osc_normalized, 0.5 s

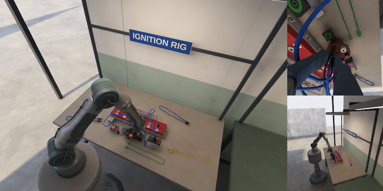R 340 -340 119, 33 19 -93, -41 91 4, 19. Base. Camera -305 -443 1179, 70 4 -71, 7 -100 2

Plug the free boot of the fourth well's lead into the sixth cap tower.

[-0.003, 0.000, 0.436, -0.082, 0.108, 0.037, 0.57, 0.000, 0.000, 0.000]
